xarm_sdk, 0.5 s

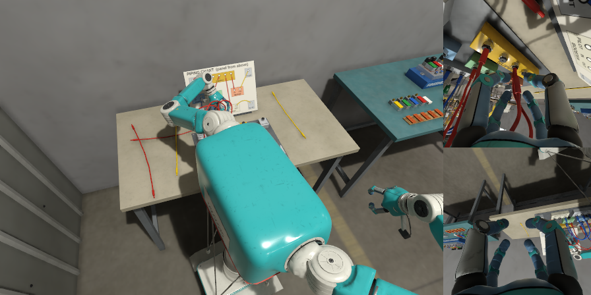R 384 -169 337, 22 48 -85, -39 84 38, 40, tips 0 -27 124, 27 0 124, 0 27 123, -27 0 123. L 192 618 117, 31 -51 -81, 14 86 -49, 33, tips 0 24 124, 23 0 123, 0 -23 123, -23 0 123. Base. Camera -243 -281 1075, 26 56 -79, 91 -42 1
right.set_servo_cartesian([384.3, -168.9, 337.1, 155.9, 21.8, -164.5])
right.set_gripper_position(273)
right.move_thumb(0.0, -27.2, 123.6)
right.move_index(27.2, 0.0, 123.6)
right.move_middle(0.0, 26.7, 123.3)
right.move_ring(-26.9, 0.0, 123.3)
left.set_servo_cartesian([192.0, 618.1, 116.9, -148.6, 19.4, -177.6])
left.set_gripper_position(225)
left.move_thumb(0.0, 23.6, 123.5)
left.move_index(23.1, 0.0, 123.1)
left.move_middle(0.0, -23.1, 123.3)
left.move_ring(-22.9, 0.0, 123.3)
base.move(0.0, 0.0, 0.0)

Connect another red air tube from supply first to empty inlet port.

right.set_servo_cartesian([384.0, -168.9, 337.2, 155.9, 21.7, -164.5])
right.set_gripper_position(272)
right.move_thumb(0.0, -27.9, 124.2)
right.move_index(27.4, 0.0, 123.8)
right.move_middle(0.0, 26.4, 123.3)
right.move_ring(-26.8, 0.0, 123.2)
left.set_servo_cartesian([192.5, 617.6, 115.9, -148.6, 19.5, -177.5])
left.set_gripper_position(157)
left.move_thumb(0.0, 17.7, 123.5)
left.move_index(18.2, 0.0, 123.1)
left.move_middle(0.0, -18.1, 123.3)
left.move_ring(-18.4, 0.0, 123.3)
